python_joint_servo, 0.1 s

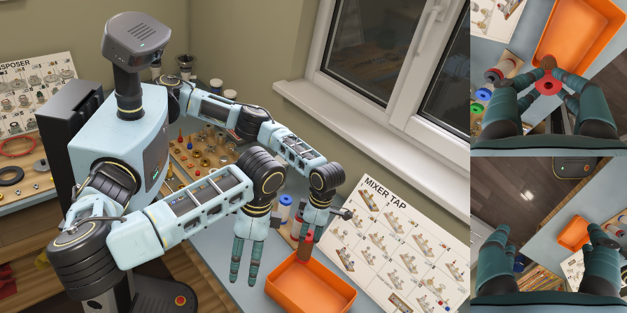R joints 147 60 -123 110 -59 99 135, 401 -268 401, 0 0 -100, 0 100 0, 112, tips 19 -66 131, 19 66 131, -19 66 131, -19 -66 131. L joints 82 -2 -77 49 75 -95 131, 562 -14 203, 0 0 -100, -15 -99 0, 9, tips 20 12 128, 19 -14 129, -19 -20 130, -19 21 131. Torso joints 719. Base. Camera 412 -782 1061, -9 77 -63, 98 17 8
right.servo_j([2.571, 1.039, -2.141, 1.924, -1.028, 1.722, 2.356])
right.gripper.move(0.112)
right.move_thumb(0.019, -0.066, 0.131)
right.move_index(0.019, 0.066, 0.131)
right.move_middle(-0.019, 0.066, 0.131)
right.move_ring(-0.019, -0.066, 0.131)
left.servo_j([1.434, -0.031, -1.341, 0.860, 1.312, -1.654, 2.285])
left.gripper.move(0.009)
left.move_thumb(0.020, 0.012, 0.128)
left.move_index(0.019, -0.014, 0.129)
left.move_middle(-0.019, -0.020, 0.130)
left.move_ring(-0.019, 0.021, 0.131)
torso.move(0.719)
base.move(0.000, 0.000, 0.000)

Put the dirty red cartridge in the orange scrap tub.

left.servo_j([1.423, -0.030, -1.345, 0.861, 1.306, -1.644, 2.285])
left.gripper.move(0.000)
left.move_thumb(0.018, -0.002, 0.122)
left.move_index(0.019, 0.012, 0.115)
left.move_middle(-0.019, 0.012, 0.114)
left.move_ring(-0.019, -0.013, 0.114)
